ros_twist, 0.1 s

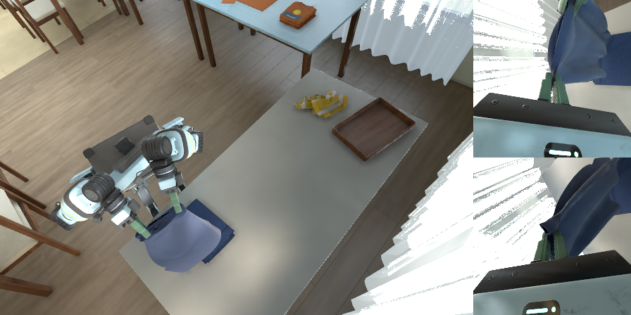R 590 -61 512, 66 17 -73, -75 14 -65, 10. L 592 64 541, 61 -22 -76, -75 16 -65, 6. Base. Camera 1052 105 1404, -49 21 -84, 55 83 -11

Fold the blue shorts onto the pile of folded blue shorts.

right_twist: {linear: {x: 0.000, y: 0.000, z: 0.000}, angular: {x: 0.00, y: 0.00, z: 0.00}}
right_gripper: {position: 0.007}
left_twist: {linear: {x: 0.000, y: 0.000, z: 0.000}, angular: {x: 0.00, y: 0.00, z: 0.00}}
left_gripper: {position: 0.004}
cmd_vel: {linear: {x: 0.000, y: 0.000}, angular: {z: 0.00}}
